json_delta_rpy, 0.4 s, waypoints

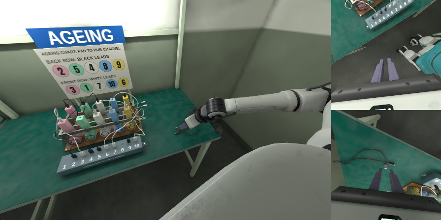R 429 -343 82, 49 3 -87, -6 100 0, 28. L 329 292 340, 0 0 -100, -56 -83 0, 14. Base. Head -31 42. Camera 141 -43 565, 63 -39 -67, -52 -85 0

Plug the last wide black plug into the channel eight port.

{"right": {"position": {"x": 32.9, "y": -2.0, "z": -66.7}, "rotation": {"roll": -0.1, "pitch": 0.2, "yaw": 6.4}}, "left": {"position": {"x": 0.5, "y": -0.2, "z": -0.2}}, "head": {"pan": -0.1, "tilt": 0.0}}
